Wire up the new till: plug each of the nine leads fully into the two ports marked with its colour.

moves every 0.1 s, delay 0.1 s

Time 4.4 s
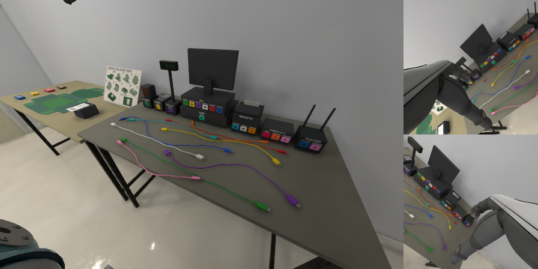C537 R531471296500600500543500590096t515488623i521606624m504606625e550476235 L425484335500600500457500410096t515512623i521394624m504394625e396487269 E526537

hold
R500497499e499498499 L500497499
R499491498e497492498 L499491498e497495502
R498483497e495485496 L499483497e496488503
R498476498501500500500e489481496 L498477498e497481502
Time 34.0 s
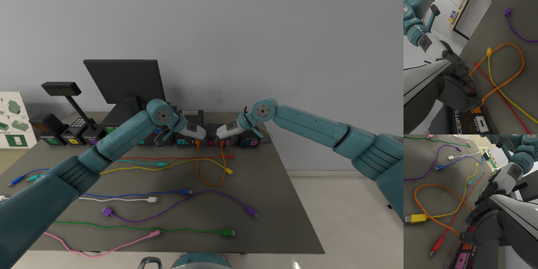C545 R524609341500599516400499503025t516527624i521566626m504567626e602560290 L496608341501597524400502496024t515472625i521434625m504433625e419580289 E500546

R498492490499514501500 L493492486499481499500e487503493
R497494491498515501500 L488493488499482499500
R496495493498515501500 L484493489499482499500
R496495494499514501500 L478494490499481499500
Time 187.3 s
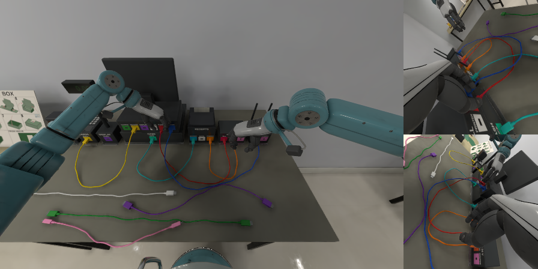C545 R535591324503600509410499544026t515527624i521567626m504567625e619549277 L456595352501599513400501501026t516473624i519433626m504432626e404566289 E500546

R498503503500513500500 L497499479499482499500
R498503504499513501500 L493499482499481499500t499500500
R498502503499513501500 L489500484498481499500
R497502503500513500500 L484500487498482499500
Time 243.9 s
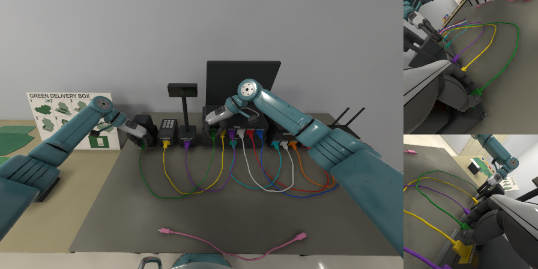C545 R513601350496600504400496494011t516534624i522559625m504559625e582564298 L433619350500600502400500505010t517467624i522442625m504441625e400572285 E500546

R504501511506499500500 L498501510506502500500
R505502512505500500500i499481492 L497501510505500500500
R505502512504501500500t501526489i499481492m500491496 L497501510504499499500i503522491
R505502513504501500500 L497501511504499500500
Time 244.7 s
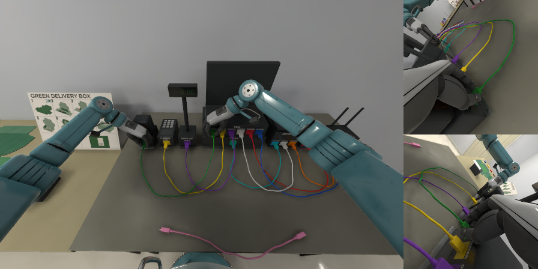C545 R514602352494599511401495490010t518537623i522562626m504561626e583565298 L433620352501600509400500510010t519465624i520440626m505440625e401572285 E500546

L498501511
hold
R504501510t500519492i499484494m500492496 L498501510t500480492i499516494m500507497
R503501505500501499500t500506498i500494499m500497499 L499501506501499500500t500493498i500506498m500503499
R501500501t500499500i500501500m500501500 L500500501500500500500t500501500i500499500m500499500
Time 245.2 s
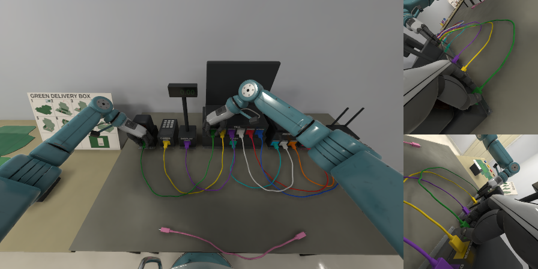C545 R514602352494599511401495490010t519537623i522563626m504561625e583565298 L433620352501600509400500510010t519465624i521439626m505440625e401572285 E500546

R501500500500500500500t500499500m500501500 Lt500501500i500499500m500499500
R501500500500500500500t500498500i499501500m500502500 L500501501t500502500i500499500m500498500
Rt500498500i500502500m500502500 Lt500502500i500498500m500497500
Rt500497500m500502500 L500499501t499503500i500497500m500496500
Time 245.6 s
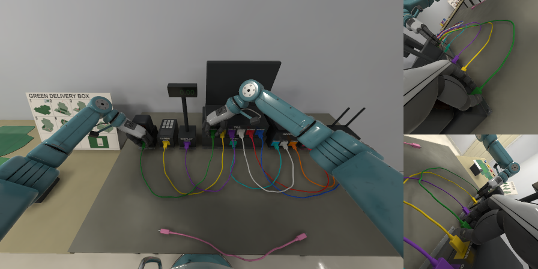C545 R514601351495599511401496490015t518535623i521565626m504564626e584565297 L433619351501600509401500510015t519467624i521437626m505439625e400572284 E500546

R500495498t500498500i500502499m500502499 L501493498m500496500
R500488494500501500500 L501486493500499499500m500496501
R500485488500504500500t499499500i500499500 L500483486500495499500m500498500
R499486482499508500500t498498500m500499500 L499484481499490500500t499501500m499500500
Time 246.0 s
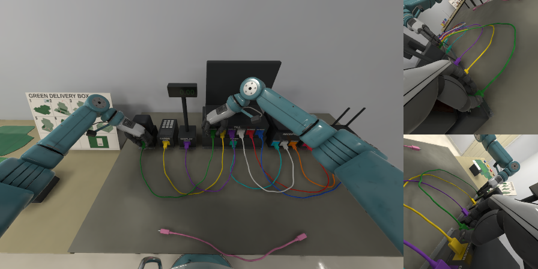C545 R514598349495599511400496491019t518532623i522567625m504566625e585564297 L433616349502600509400501508021t519470624i521434626m505434625e398572282 E500546

R499491477499512500500t498497501i500498500e521499491 L499487478499485500500t498501500m499501500
R499496476499514500500t498497501e522500490 L499490477499482499500t497501500i500501499
R498500478499515500500 L496493478499482499500e473497469
R497502480498516501500t499499500 L493496481499482499500e476494471
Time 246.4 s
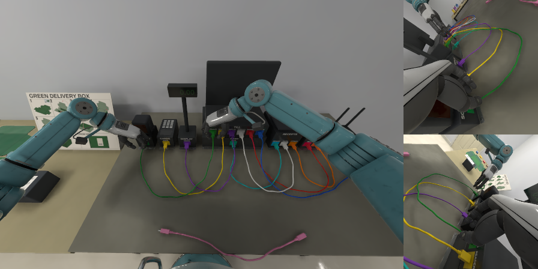C545 R513595340497599511400496509021t516529624i522565626m504565625e593564293 L433610340500600508401501486021t516471624i521435625m504435625e388573271 E500546

R496503483498516501500 L490497484499481499500
R495504485499516500500 L488498486499481499500
R494506487499516500500 L486498487499482499500
R494507488498516500500 L485499489499482500500
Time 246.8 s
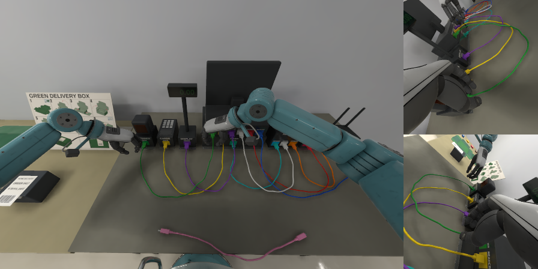C545 R512596333499599510405496532022t516529624i522565626m504565625e597566290 L428609333499600507409502459021t516471624i521435625m504435625e379570259 E500546

R494507489498516500500 L484499490499481500500
R494507489499516500500 L483499491499481499500
R494507490499516500500 L482500491500482499500
R493507490499516500500 L481500492500482500500
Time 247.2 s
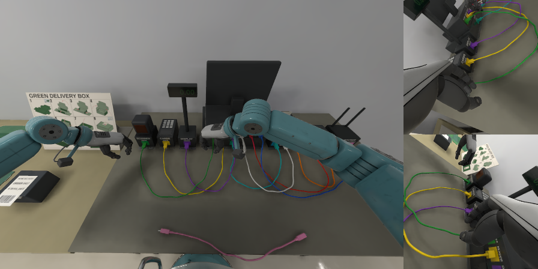C545 R509599328501600508416497554022t516529624i522565625m504565625e596569289 L421609329498600505423502436021t516471624i521435625m504435625e372564249 E500546

R492507491499516500500 L481500492499481500500
R493508491499517500500 L481500492499481499500
R493508491499517500500 L481500492499482499500
R493508490499516500500 L481500492499482500500
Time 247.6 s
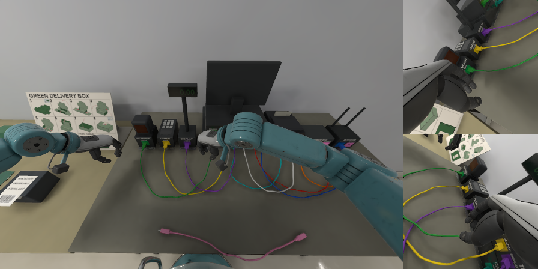C545 R506603324503600506432498573022t516529624i522565625m504565625e592573290 L413609325497600504444501417021t516471624i521435625m504435625e368555241 E500546

R493508490498516500500 L481501492499481500500
R493507491499516500500 L481500492499481500500
R493508491499516500500 L481500492500481499500
R493508491499515500500 L482500492500482499500
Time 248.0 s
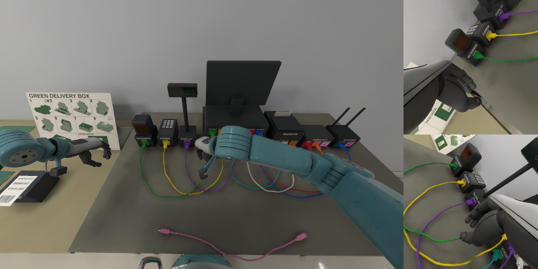C545 R503606320504600503451499587022t516529624i522565625m504565625e585578290 L405609322496600502468500405021t516471624i521435625m504435625e366545236 E500546

R494506492499513500500e484505502 L485500493499485500500
R496505494499510500500 L489500495499489500500
L494501497500494500500
L498500499500498500500
